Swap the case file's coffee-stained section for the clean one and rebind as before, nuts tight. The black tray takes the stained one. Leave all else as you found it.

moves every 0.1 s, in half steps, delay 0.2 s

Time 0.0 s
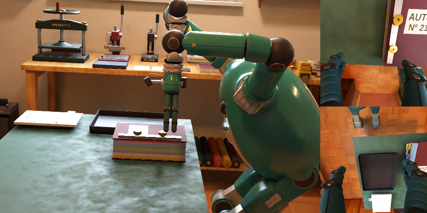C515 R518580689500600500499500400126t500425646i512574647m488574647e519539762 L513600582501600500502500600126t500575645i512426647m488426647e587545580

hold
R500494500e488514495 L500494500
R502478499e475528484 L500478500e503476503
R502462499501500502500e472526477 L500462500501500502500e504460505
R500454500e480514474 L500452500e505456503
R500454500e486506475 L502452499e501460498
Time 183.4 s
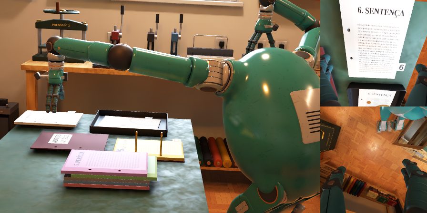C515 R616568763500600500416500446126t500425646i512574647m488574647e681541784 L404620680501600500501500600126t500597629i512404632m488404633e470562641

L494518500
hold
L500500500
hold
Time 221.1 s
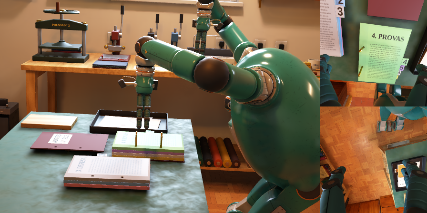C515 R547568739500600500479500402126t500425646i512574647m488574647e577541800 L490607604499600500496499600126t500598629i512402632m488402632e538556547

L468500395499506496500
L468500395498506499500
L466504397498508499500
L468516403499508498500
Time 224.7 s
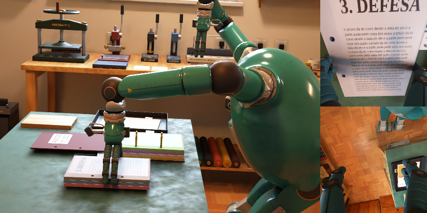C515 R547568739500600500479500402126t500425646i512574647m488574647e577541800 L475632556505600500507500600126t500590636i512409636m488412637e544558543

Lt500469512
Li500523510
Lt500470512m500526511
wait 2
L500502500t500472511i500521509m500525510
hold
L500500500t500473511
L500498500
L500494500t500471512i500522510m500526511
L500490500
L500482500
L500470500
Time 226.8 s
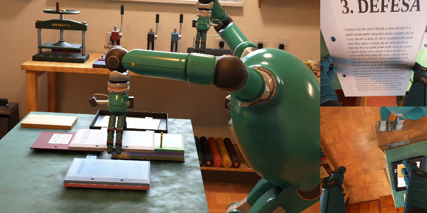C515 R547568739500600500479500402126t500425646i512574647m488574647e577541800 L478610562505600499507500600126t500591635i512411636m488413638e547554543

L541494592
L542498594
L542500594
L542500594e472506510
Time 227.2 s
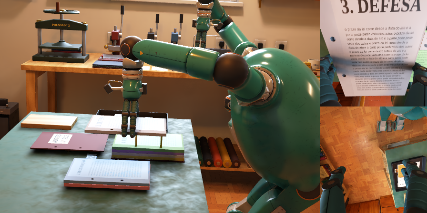C515 R547568739500600500479500402126t500425646i512574647m488574647e577541800 L486605580505600499508501600126t500591635i512411636m488413638e548553543

L542500594
L539498591502502499500t500471512
L535510579
L528520563
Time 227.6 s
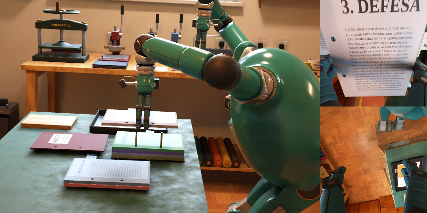C515 R547567739500600500479500402126t500425646i512574647m488574647e577541800 L495605601504600499508501600126t500591635i512411636m488413638e542554545

L517526537t500472512m500525510
L506524515
L501514504t500473512i500520509
hold
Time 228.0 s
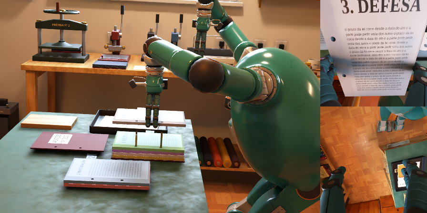C515 R547568739500600500479500402126t500425646i512574647m488574647e577541800 L501609614505600499509501600126t500591635i512411636m488413638e534558549

hold
Lt500474511i500519508m500523509
hold
Lt500475511i500517508m500522509
Lt500474511i500519508m500523509
Lt500473512i500519509m500524510
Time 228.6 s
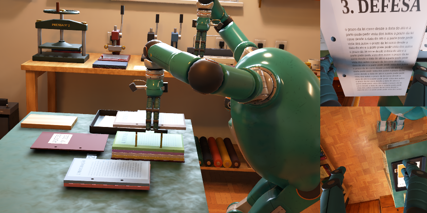C515 R547568739500600500479500402126t500425646i512574647m488574647e577541800 L501611615505600499509500600126t500591635i512411636m488413638e533558549

L500500500
L499506498501500502500
L499512498501500504500
L499516498t500474511i500518508m500523509
L499516498
L500514500t500476511i500517508m500522509
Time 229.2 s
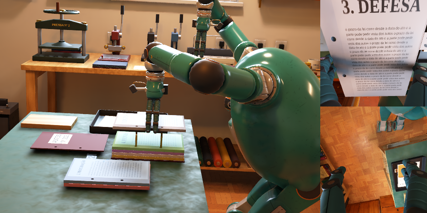C515 R547568739500600500479500402126t500425646i512574647m488574647e577541800 L501613614504600500509500600126t500591635i512411636m488413638e534558548

L500512500
hold
L500502500
hold
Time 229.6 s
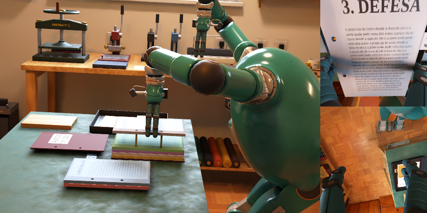C515 R547568739500600500479500402126t500425646i512574647m488574647e577541800 L501616614504600500509500600126t500591635i512411636m488413638e534559548

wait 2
L500498500501500502500
L500500500499500502500
L502506499
L502512501
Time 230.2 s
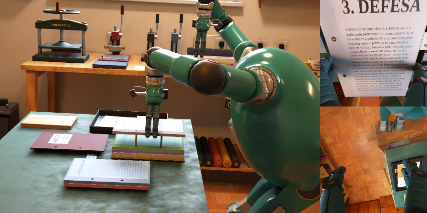C515 R547568739500600500479500402126t500425646i512574647m488574647e577541800 L501616614503600500509500600126t500591635i512411636m488413638e534559548

L500518500
L500522500
L500528500
L498530501e500498500
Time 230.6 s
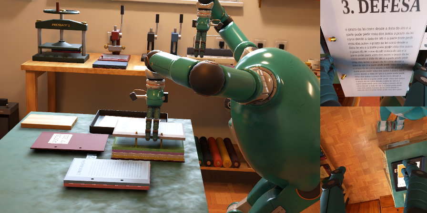C515 R547568739500600500479500402126t500425646i512574647m488574647e577541800 L501620614503600499509501600126t500591635i512411636m488413638e534559548

L500528500
L501520502
L500512500
hold
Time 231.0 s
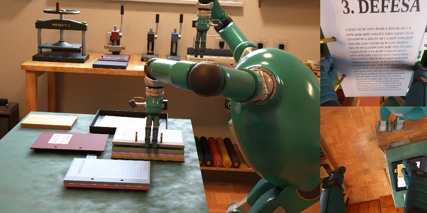C515 R547568739500600500479500402126t500425646i512574647m488574647e577541800 L501626614503600499509501600126t500591635i512411636m488413638e534560548

L500498500
hold
L500500500t500481509i500512506m500517507
Lt500494504i500504502m500505503
Lt500501499i500499499m500499499
L500500500t500502498i500498498m500498498
Lt500503498i500496498m500497498
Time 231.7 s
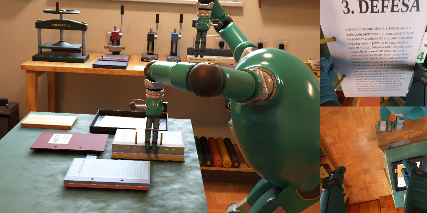C515 R547568739500600500479500402126t500425646i512574647m488574647e577541800 L501627614503600499509501600126t500592634i512411636m488413638e534560548

Lt500504497i500495498m500496498
Lt500504496i500494497m500493496
L500490500t500503497m500494496
L500474500
L500452500m500497499
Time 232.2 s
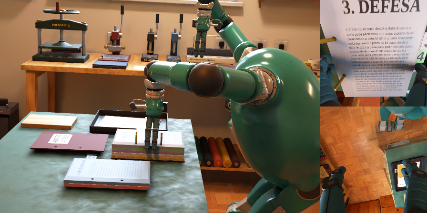C515 R547568739500600500479500402126t500425646i512574647m488574647e577541800 L501627614503600499509501600126t500597631i512404633m488407634e534560548

L499436498
L498426492
L493426483
L477452455500498500500
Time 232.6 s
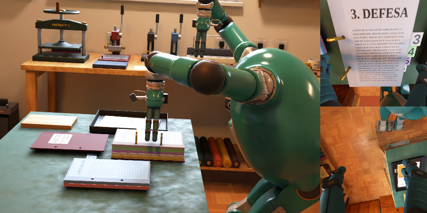C515 R547568739500600500479500402126t500425646i512574647m488574647e577541800 L501618614502600499509501600126t500598629i512403632m488402632e535558548

L462480426500496500500
L456496411500496500500
L453500408501496502500
L453500409499496502500
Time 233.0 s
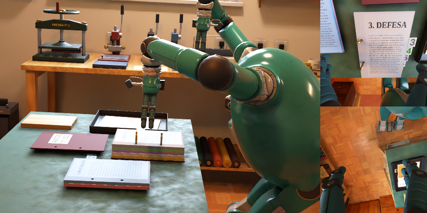C515 R547568739500600500479500402126t500425646i512574647m488574647e577541800 L496607605502600499508500600126t500598629i512403632m488402632e541555546

L453500409499496502500
L453500409499496502500
L453500409499494502500
L454504411
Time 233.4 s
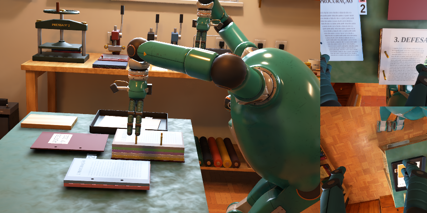C515 R547568739500600500479500402126t500425646i512574647m488574647e577541800 L486607585502600500505500600126t500598629i512403632m488402632e548553543

L455512415500496500500
L459530424500496500500
L467548437499496502500
L477562457
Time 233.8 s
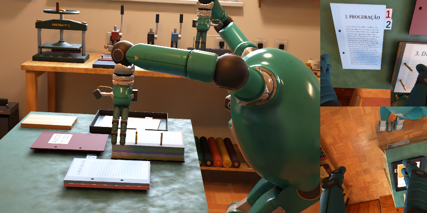C515 R547568739500600500479500402126t500425646i512574647m488574647e577541800 L476608566501600500501500600126t500598629i512403632m488402632e547554543

L486564475
L495552489
L499534496
L500516500
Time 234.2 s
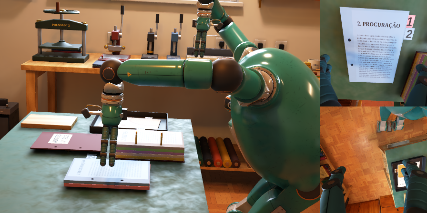C515 R547568739500600500479500402126t500425646i512574647m488574647e577541800 L471621556500600500500500600126t500598629i512403632m488402632e545556543

hold
hold
hold
hold
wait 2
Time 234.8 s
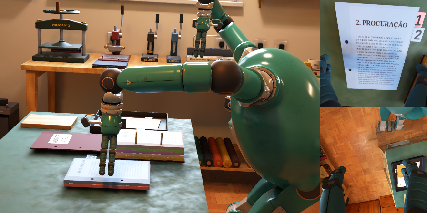C515 R547568739500600500479500402126t500425646i512574647m488574647e577541800 L471625555500600500500500600126t500598629i512403632m488402632e544557543

L499500502
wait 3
L500508500
L499518502
L499532502
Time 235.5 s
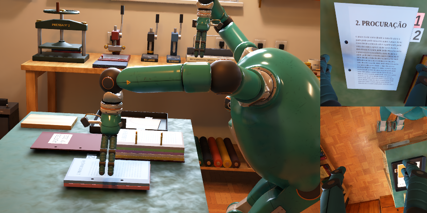C515 R547568739500600500479500402126t500425646i512574647m488574647e577541800 L471625555500600500499500600126t500598629i512403632m488402632e544557543

L501538502
L501534502
L500524500
hold
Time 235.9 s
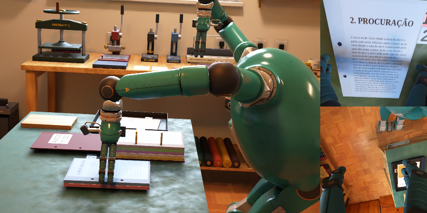C515 R547568739500600500479500402126t500425646i512574647m488574647e577541800 L471632556500600500499500600126t500598629i512403632m488402632e543558543

L500504500
hold
L500500500
Lt500495504i500505503m500502501
Lt500495505m500511506
Lt500495504i500505503
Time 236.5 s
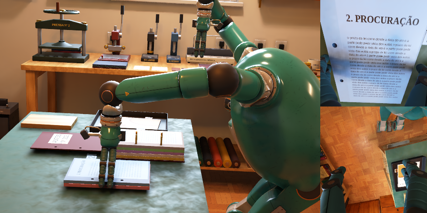C515 R547568739500600500479500402126t500425646i512574647m488574647e577541800 L471634556500600500500500600126t500598629i512403632m488402632e543559543

Lt500494504i500500499m500499499
L498502501i500501501m500499499
Lt500484509i500511506m500509505
Lt500472512i500523511m500524511
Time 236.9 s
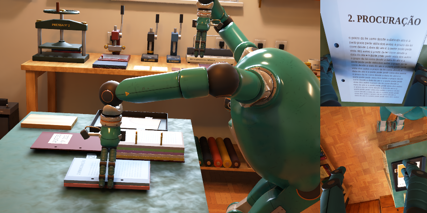C515 R547568739500600500479500402126t500425646i512574647m488574647e577541800 L471634556500600500499500600126t500593633i512408635m488408635e543559543

Lt500465513i500529513m500530513
Lt500467512i500527512
Lt500466512i500529511m500530512
hold
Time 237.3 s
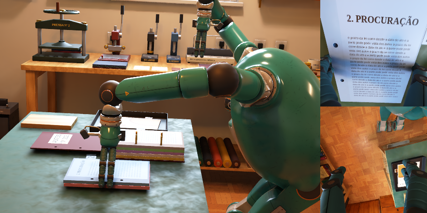C515 R547568739500600500479500402126t500425646i512574647m488574647e577541800 L471634556500600500499500600126t500588636i512409636m488409636e543559544

Lt500468512i500527511m500529512
Lt500469512i500526511
Lt500470511i500525510m500527511
L500502500t500472511i500523510m500526511
Lt500474511i500522510m500525511
L501500502
L501498502
L501494502t500474511
L500490500
L500480500500498500500t500475511i500520509m500523510
L500470500
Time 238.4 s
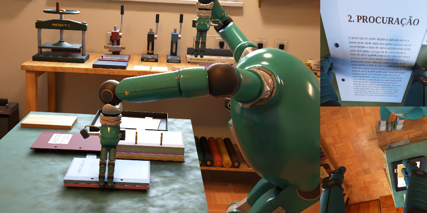C515 R547568739500600500479500402126t500425646i512574647m488574647e577541800 L471634556500600500500500600126t500590636i512411636m488411637e543559543

L502452499
L503436503t500475510i500518508
L506424515
L514420527
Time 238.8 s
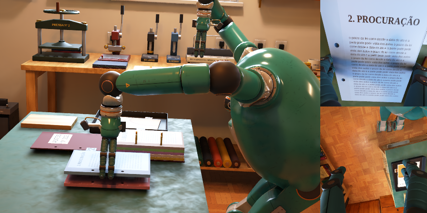C515 R547568739500600500479500402126t500425646i512574647m488574647e577541800 L471626556500600500499500600126t500590635i512411636m488411637e544558543

L522426546t500472511i500521509m500526510
L528438563500502500500t500468512i500524510m500529511
L535458577t500467512i500525510m500531511
L540476588t500466512i500526510
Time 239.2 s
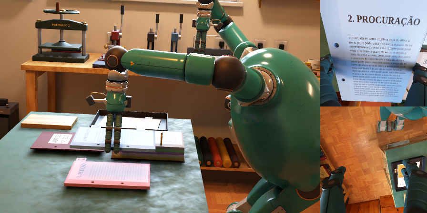C515 R547568739500600500479500402126t500425646i512574647m488574647e577541800 L474610563500600500499500600126t500590635i512411636m488411637e546554543

L541490592i500525510
L542496594502502499500t500467512m500530511
L542498596
L543500598t500468512i500523509m500529511e472508510
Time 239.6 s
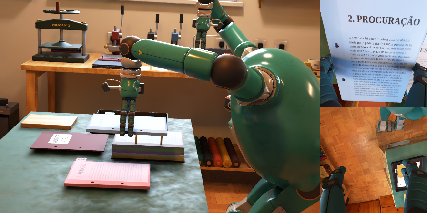C515 R547568739500600500479500402126t500425646i512574647m488574647e577541800 L482605582500600499500501600126t500590635i512411636m488411637e547553544

L542500596e465506514
L542500594500502500500t500470512i500522509m500528511
L538510581
L529520565
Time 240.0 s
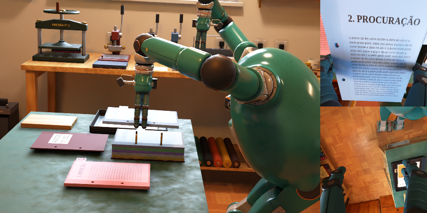C515 R547567739500600500479500402126t500425646i512574647m488574647e577541800 L492605603499600500500500600126t500590635i512411636m488411637e541555546

L515526539t500471512i500521509m500527511
L507526517i500520509
L503516503t500471512
Lt500472512
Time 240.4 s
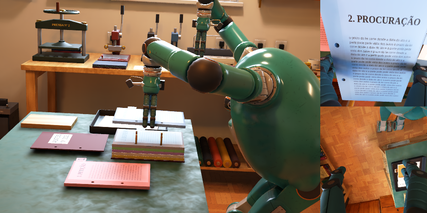C515 R547568739500600500479500402126t500425646i512574647m488574647e577541800 L497610615500600499501501600126t500591635i512412637m488412637e533557550

Li500519508m500526510
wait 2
L499506496499502498500t500473512i500517508m500525510
L500512494
L501516496499500498500
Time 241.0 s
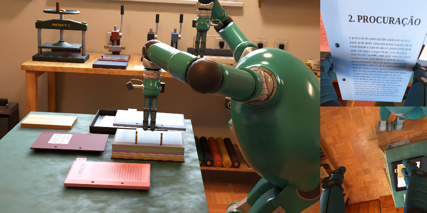C515 R547568739500600500479500402126t500425646i512574647m488574647e577541800 L497611615500600500501500600126t500591635i512412637m488412637e533558549

L500516500
L500514500
L500512500t500474511i500516507m500524510
L500506500t500475511
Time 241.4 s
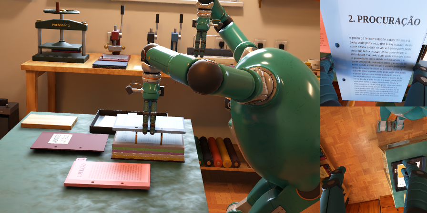C515 R547568739500600500479500402126t500425646i512574647m488574647e577541800 L497615614501600499502501600126t500591635i512412637m488412637e533559549

L500502500i500515507
Lt500473511i500517507m500526510
hold
hold
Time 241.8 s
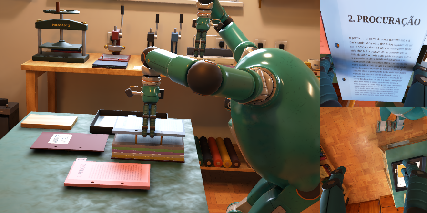C515 R547568739500600500479500402126t500425646i512574647m488574647e577541800 L497617614501600499502501600126t500591635i512412637m488412637e533559549

Lt500470512i500519508m500528511
L500500500t500468513i500520509m500530511
L500506500t500467513i500521509m500531511
L500514500
L500522500t500468513i500520509m500530511
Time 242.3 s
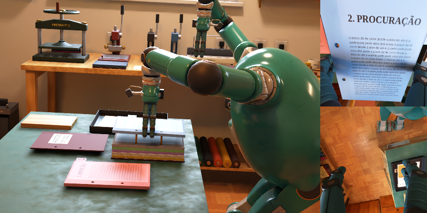C515 R547568739500600500479500402126t500425646i512574647m488574647e577541800 L497617614501600499502501600126t500591635i512412636m488412637e533559549

L500528500t500469512i500519508m500529511
L500530500
L501526502t500471512i500518508m500528511
L500514500
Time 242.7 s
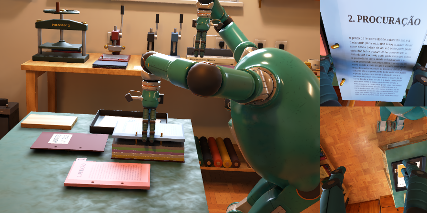C515 R547568739500600500479500402126t500425646i512574647m488574647e577541800 L497621614501600499502501600126t500591635i512412637m488412637e533560549

hold
L500498500
Lt500472512i500517508
L500500500t500479510i500512506m500521509
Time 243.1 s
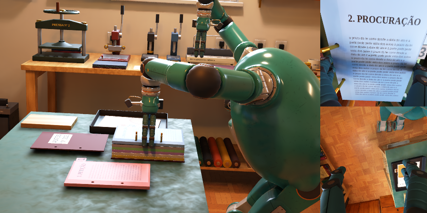C515 R547568739500600500479500402126t500425646i512574647m488574647e577541800 L497625614501600499502501600126t500591635i512412637m488412637e532561549

Lt500493504i500504503m500507504
L500500500t500501500i500499500m500499500
L500500500t500502499i500498499m500498499
Lt500502498i500497498m500497498
Lt500503496i500495497m500496497
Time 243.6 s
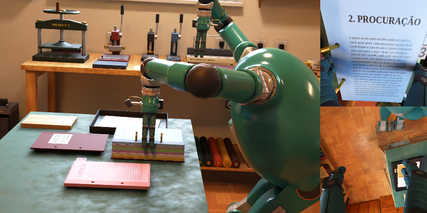C515 R547568739500600500479500402126t500425646i512574647m488574647e577541800 L497625614501600499502501600126t500593634i512410636m488410636e532562549

L500498500t500505495i500493496m500494496
L500488500t500504497i500496498
L500472500i500497499m500496498
L500448500
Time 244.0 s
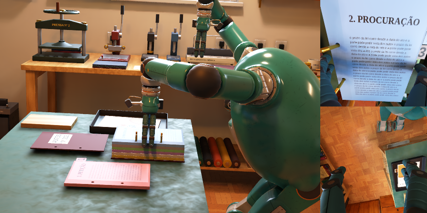C515 R547568739500600500479500402126t500425646i512574647m488574647e577541800 L497625614501600499502501600126t500597630i512404633m488405633e532561549

L498430494i500499499
L490432474
L479444448
L468468424
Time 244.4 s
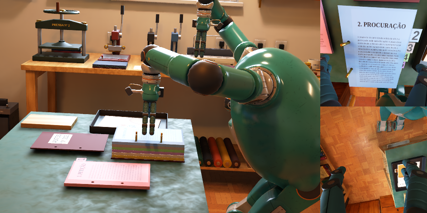C515 R547568739500600500479500402126t500425646i512574647m488574647e577541800 L497613613501600499502501600126t500598629i512402632m488402632e533559549

L459490408500498500500
L457500400
L456500398
L455500401
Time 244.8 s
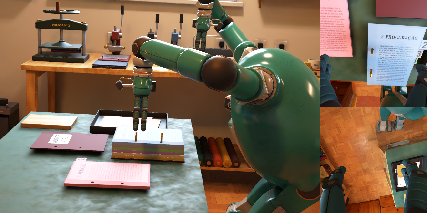C515 R547568739500600500479500402126t500425646i512574647m488574647e577541800 L489607596501600500501500600126t500598629i512402632m488402632e542555545

L455502401
L457506402501498502500
L458514406
L464534417
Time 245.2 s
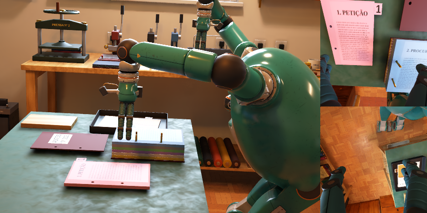C515 R547568739500600500479500402126t500425646i512574647m488574647e577541800 L479608575501600500501500600126t500598629i512402632m488402632e547553543

L467554430
L478568452
L486572473
L494560487
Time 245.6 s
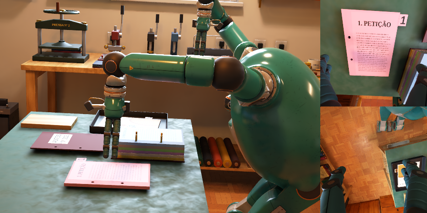C515 R547568739500600500479500402126t500425646i512574647m488574647e577541800 L472616558500600501500499600126t500598629i512402632m488402632e546555543

L497538497
L500520500
L501506502
L501500502500498500500
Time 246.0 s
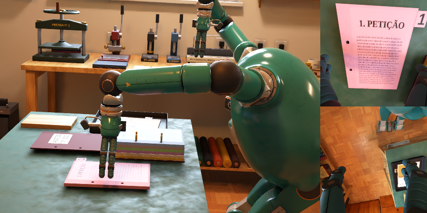C515 R547568739500600500479500402126t500425646i512574647m488574647e577541800 L471627555500600500500500600126t500598629i512402632m488402632e544557543

hold
hold
hold
L501508502
L501516502
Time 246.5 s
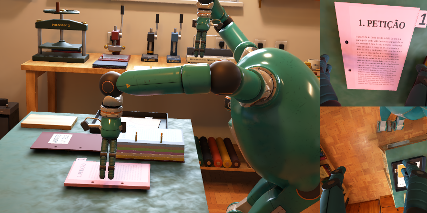C515 R547568739500600500479500402126t500425646i512574647m488574647e577541800 L471628555500600500499500600126t500598629i512402632m488402632e544557543

L499528502
L499536502
L501534502
L500524500
